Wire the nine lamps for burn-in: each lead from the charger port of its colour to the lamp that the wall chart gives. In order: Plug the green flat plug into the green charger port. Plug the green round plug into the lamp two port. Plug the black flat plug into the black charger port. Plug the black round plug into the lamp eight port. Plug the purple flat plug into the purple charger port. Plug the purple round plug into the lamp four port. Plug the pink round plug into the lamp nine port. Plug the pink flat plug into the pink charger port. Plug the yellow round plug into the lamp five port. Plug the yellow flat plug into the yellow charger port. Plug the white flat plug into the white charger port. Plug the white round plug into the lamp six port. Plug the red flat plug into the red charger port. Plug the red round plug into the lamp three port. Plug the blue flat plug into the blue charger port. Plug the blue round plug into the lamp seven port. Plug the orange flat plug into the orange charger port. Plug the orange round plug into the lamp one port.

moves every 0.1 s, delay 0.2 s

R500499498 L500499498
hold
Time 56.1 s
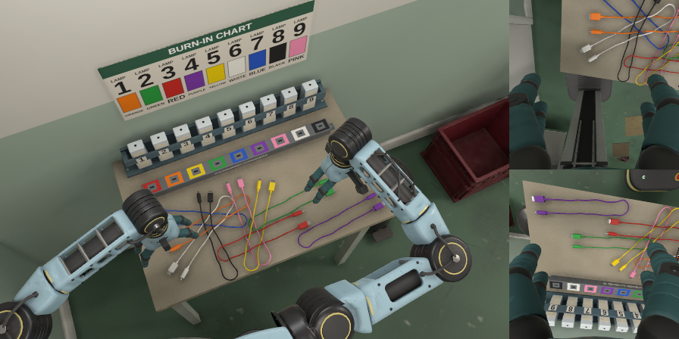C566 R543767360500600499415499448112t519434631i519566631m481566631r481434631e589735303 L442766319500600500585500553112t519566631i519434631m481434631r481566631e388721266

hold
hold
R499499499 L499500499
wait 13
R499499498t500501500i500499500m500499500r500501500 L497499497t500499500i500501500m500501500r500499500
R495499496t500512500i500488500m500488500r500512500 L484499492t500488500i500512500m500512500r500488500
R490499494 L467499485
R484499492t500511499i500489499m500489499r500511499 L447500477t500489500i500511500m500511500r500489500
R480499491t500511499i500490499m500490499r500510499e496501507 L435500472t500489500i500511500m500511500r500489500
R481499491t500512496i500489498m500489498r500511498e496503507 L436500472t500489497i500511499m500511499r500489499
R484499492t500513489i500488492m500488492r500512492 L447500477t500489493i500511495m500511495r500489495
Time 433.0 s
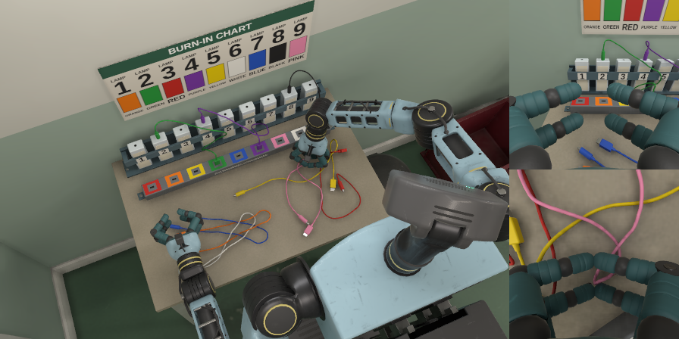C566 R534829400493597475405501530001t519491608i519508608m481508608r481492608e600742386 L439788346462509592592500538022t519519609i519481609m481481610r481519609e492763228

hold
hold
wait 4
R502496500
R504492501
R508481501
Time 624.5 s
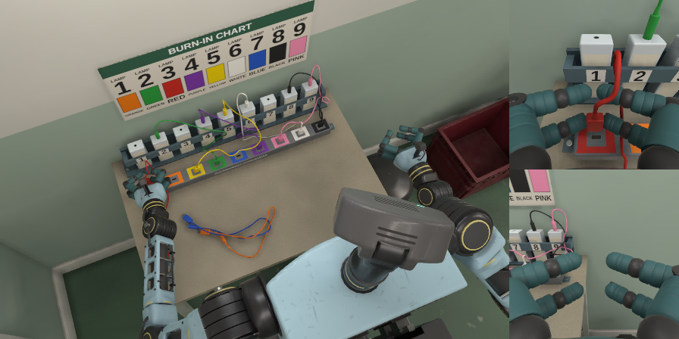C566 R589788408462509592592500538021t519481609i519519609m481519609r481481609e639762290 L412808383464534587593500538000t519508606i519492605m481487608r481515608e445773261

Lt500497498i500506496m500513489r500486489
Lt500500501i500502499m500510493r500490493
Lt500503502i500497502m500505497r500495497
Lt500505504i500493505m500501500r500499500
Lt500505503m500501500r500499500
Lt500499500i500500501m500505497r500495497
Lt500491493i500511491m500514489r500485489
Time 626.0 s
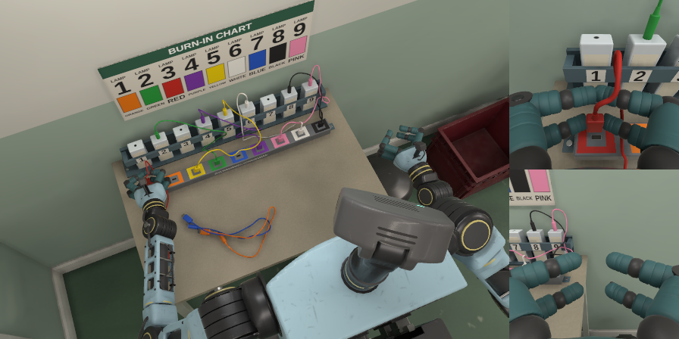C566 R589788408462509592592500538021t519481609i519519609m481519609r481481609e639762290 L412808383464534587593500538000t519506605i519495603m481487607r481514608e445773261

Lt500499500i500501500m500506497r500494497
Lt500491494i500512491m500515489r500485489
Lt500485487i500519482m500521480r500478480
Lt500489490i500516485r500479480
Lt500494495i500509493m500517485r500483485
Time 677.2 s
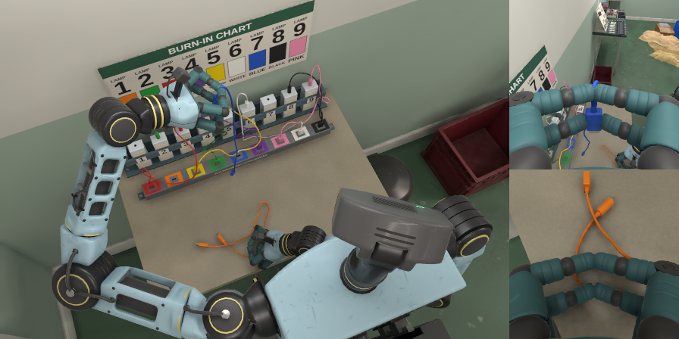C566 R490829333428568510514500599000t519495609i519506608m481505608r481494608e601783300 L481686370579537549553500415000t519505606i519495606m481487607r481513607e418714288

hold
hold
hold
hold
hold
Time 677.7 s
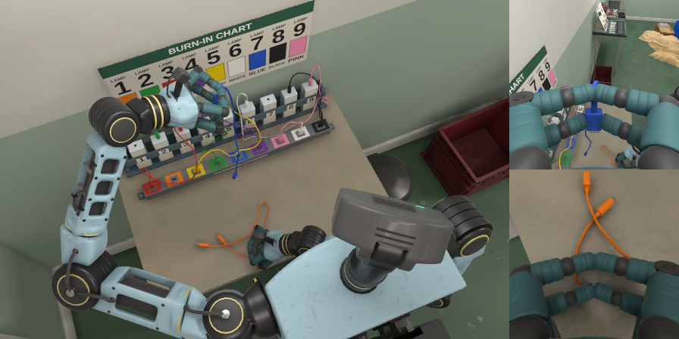C566 R490829333428568510514500599000t519495609i519506608m481505608r481494608e601783300 L481686370579537549553500415000t519505606i519495606m481487607r481513607e418714288

hold
hold
hold
hold
hold
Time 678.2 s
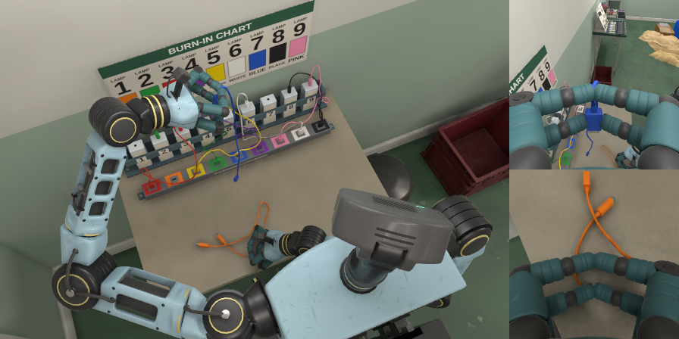C566 R490829333428568510514500599000t519495609i519506608m481505608r481494608e601783300 L481686370579537549553500415000t519505606i519495606m481487607r481513607e418714288

hold
hold
hold
hold
hold
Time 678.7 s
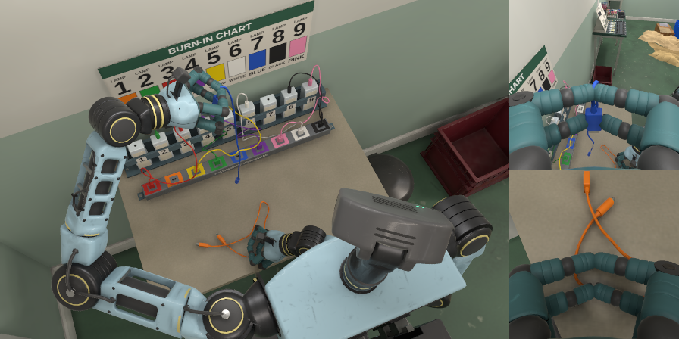C566 R490829333428568510514500599000t519495609i519506608m481505608r481494608e601783300 L481686370579537549553500415000t519505606i519495606m481487607r481513607e418714288

hold
hold
hold
hold
hold
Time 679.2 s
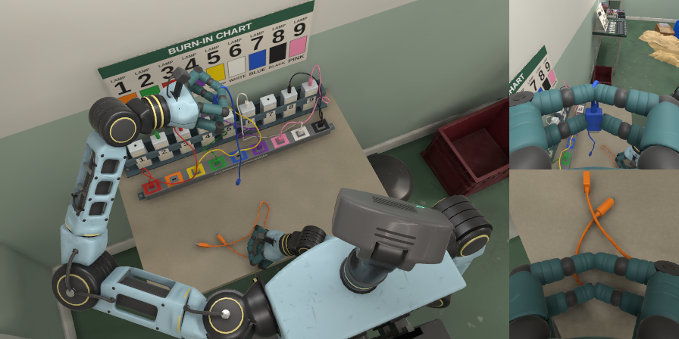C566 R490829333428568510514500599000t519495609i519506608m481505608r481494608e601783300 L481686370579537549553500415000t519505606i519495606m481487607r481513607e418714288

hold
hold
hold
hold
hold
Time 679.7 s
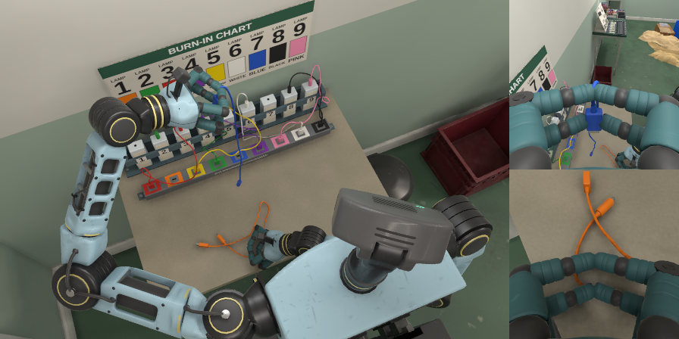C566 R490829333428568510514500599000t519495609i519506608m481505608r481494608e601783300 L481686370579537549553500415000t519505606i519495606m481487607r481513607e418714288

hold
hold
hold
hold
hold
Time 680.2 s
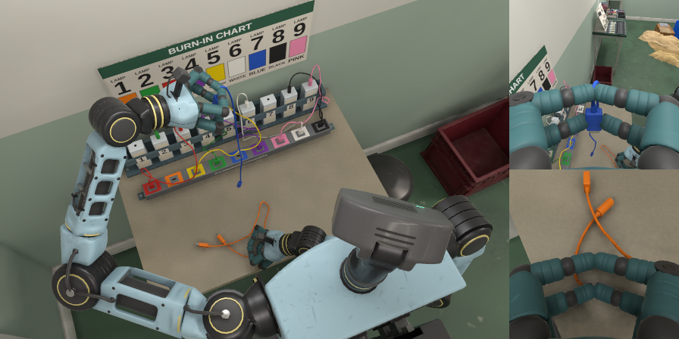C566 R490829333428568510514500599000t519495609i519506608m481505608r481494608e601783300 L481686370579537549553500415000t519505606i519495606m481487607r481513607e418714288

hold
hold
hold
hold
hold
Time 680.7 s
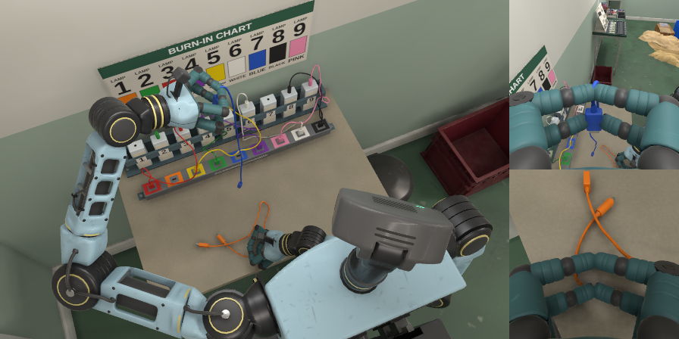C566 R490829333428568510514500599000t519495609i519506608m481505608r481494608e601783300 L481686370579537549553500415000t519505606i519495606m481487607r481513607e418714288

hold
hold
hold
hold
R504494501500502502500t500504497i500493495m500494495r500507496
R507484503501505503500t500498499i500500498m500500498r500500499
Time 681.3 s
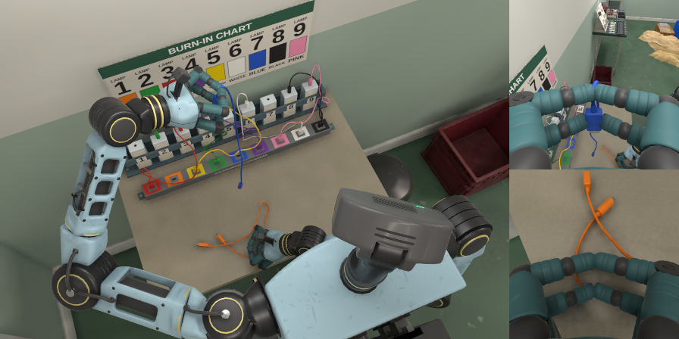C566 R490829333428568510514500599000t519495609i519506608m481505608r481494608e601783300 L481686370579537549553500415000t519505606i519495606m481487607r481513607e418714288

R518472511502510506500t500490500i500509500m500509500r500491500
R531465520503514509500t500487501i500513501m500513501r500487501
R545465530503518511500t500489501
R554468537504519512500
R560472542505520512500
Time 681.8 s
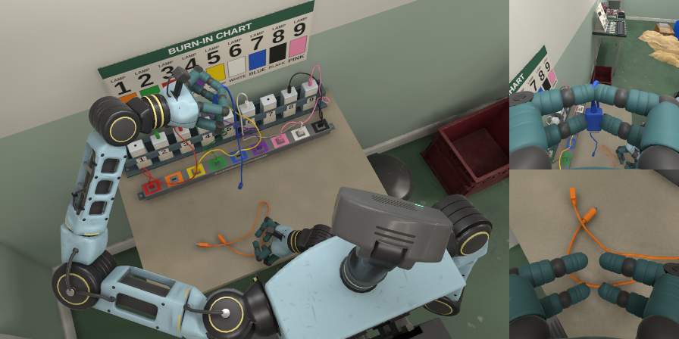C566 R496821337425563519525500597014t519485609i519515609m481514609r481486608e606781295 L481686370579537549553500415000t519505606i519495606m481487607r481513607e418714288

R562475544506519511500
R563477545507519510500
R563478545507519510500
R563480545507519510500
R563481546508519510500
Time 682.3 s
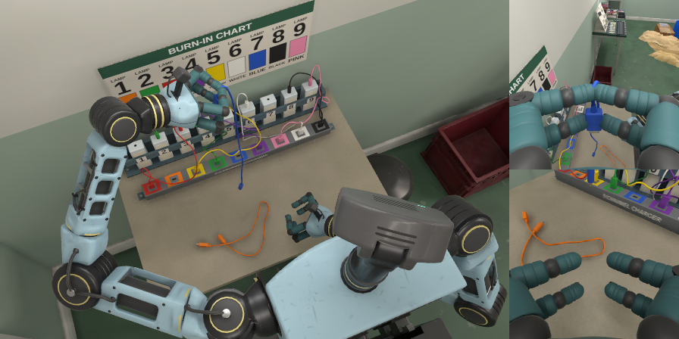C566 R520810355424549543549500587022t519481609i519519609m481519609r481481609e623773289 L481686370579537549553500415000t519505606i519495606m481487607r481513607e418714288

R564481547508519509500
R564482547509519509500
R564482546509519508500
R563482546509519508500
R563482546509519507500
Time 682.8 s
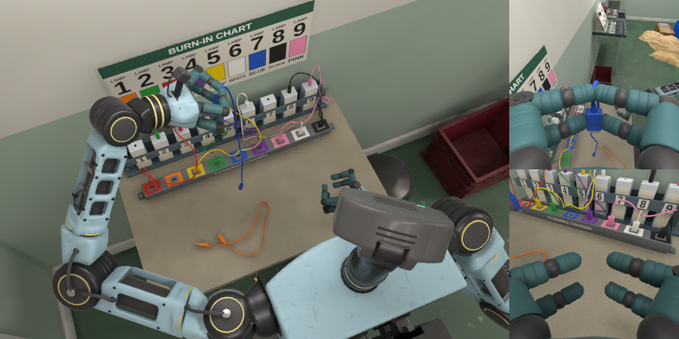C566 R546802375432534565569500572022t519481609i519519609m481519609r481481609e634764286 L481686370579537549553500415000t519505606i519495606m481487607r481513607e418714288

R563482547510519507500
R563482547510519506500
R562481546510518506500
R557482542509516505500
R550484536508514504500
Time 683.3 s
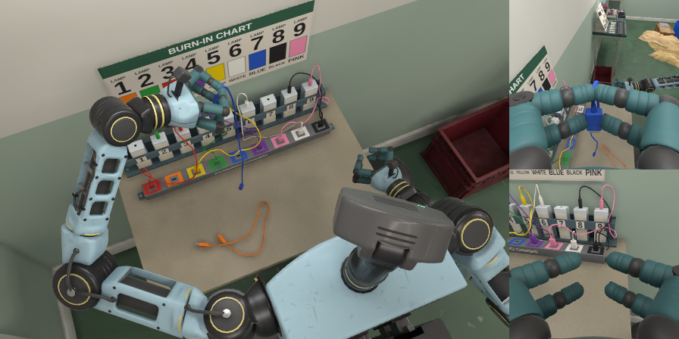C566 R571794394448519583585500553022t519481609i519519609m481519609r481481609e636761285 L481686370579537549553500415000t519505606i519495606m481487607r481513607e418714288

R538487527506511503500
R528491519504508502500
R516494511
hold
R503498501
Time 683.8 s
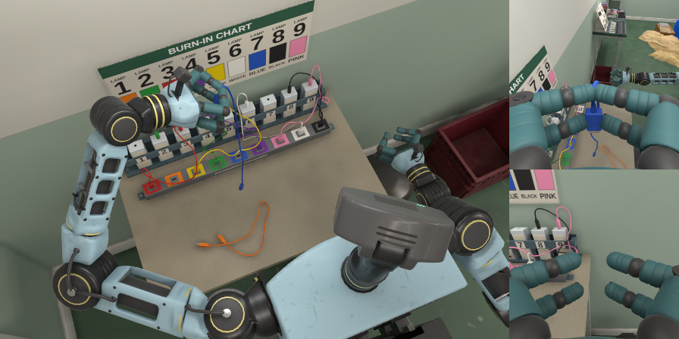C566 R588788407461509591592500539022t519481609i519519609m481519609r481481609e636763288 L481686370579537549553500415000t519505606i519495606m481487607r481513607e418714288

hold
hold
hold
L517500495
L531501491
L539503489
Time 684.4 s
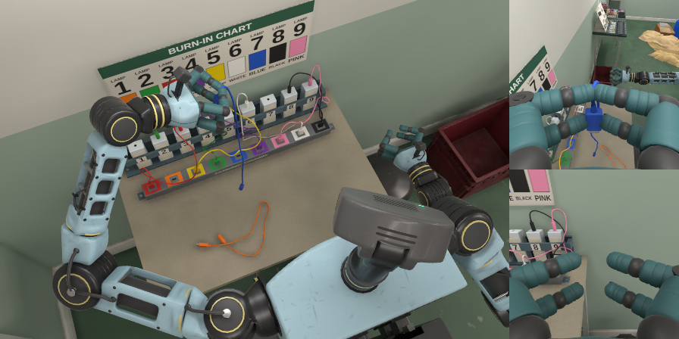C566 R589788408462509592592500538022t519481609i519519609m481519609r481481609e635764288 L481686370579537549553500415000t519505606i519495606m481487607r481513607e418714288

L536505489
L531509490
L527512491
L526517492
L526521492
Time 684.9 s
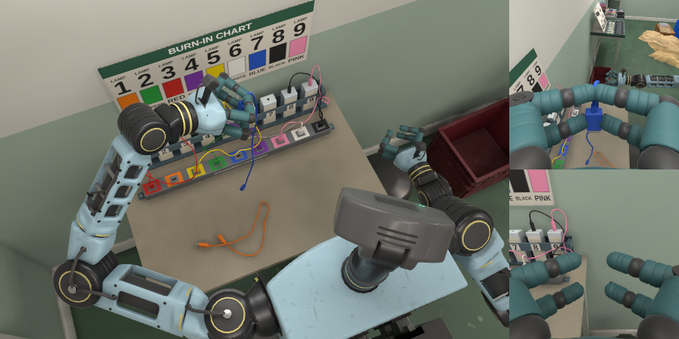C566 R590788408462509592592500538022t519481609i519519609m481519609r481481609e635764288 L494687367578538550553500415000t519505606i519495606m481487607r481513607e418714289

L527527492
L528532491
L534539489
L538544489
L528546494501499499500e499509496
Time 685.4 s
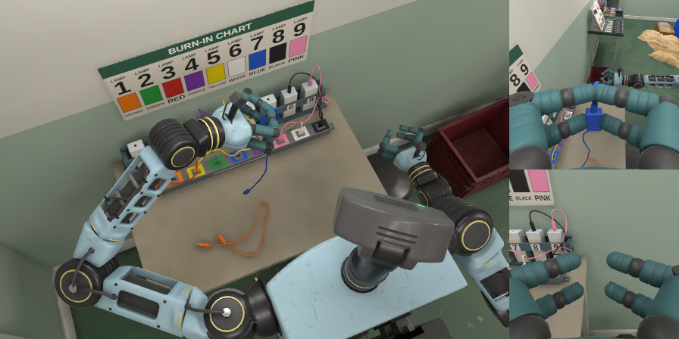C566 R589788408462509592592500538022t519481609i519519609m481519609r481481609e635764288 L505697364578537550553500415000t519505606i519495606m481487607r481513607e418716289

L511548503502498497500
L492552515504496493500
L478558525506493489500
L467560533508489487500
L460559536509486486500
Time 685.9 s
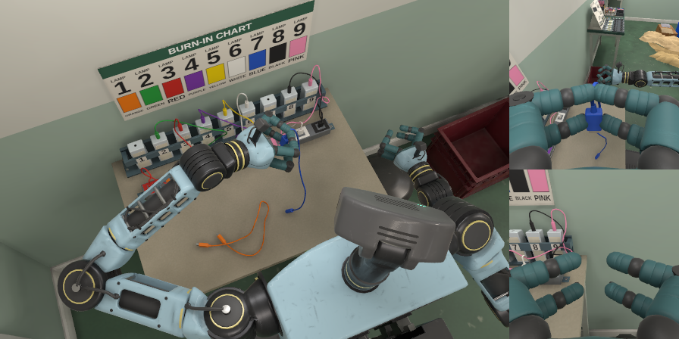C566 R590788408462509592592500538022t519481609i519519609m481519609r481481609e635764288 L513715364579534552555500416000t519505606i519495606m481487607r481513607e417722286

L456558535509483487500
L454557534509480489500
L452558532508477492500
L452559529507474494500
L453560527506471496500
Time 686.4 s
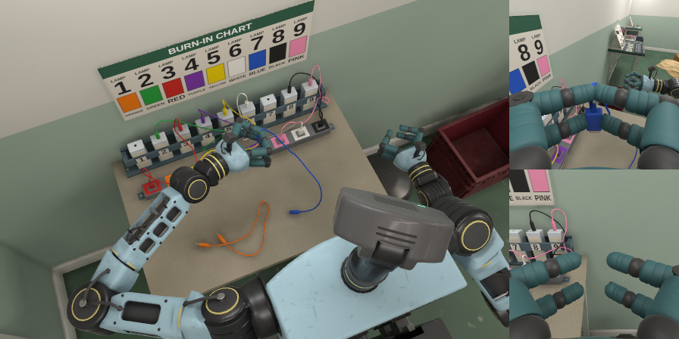C566 R589788408462509592592500538022t519481609i519519609m481519609r481481609e635764288 L498739379572512568569497428000t519505606i519495606m481487607r481513607e419737276

L456561525504469498500e514528494
L460563524503466499500e511519506
L464565523501463501500e513520515
L472566523499460502500
L480567523497458502500
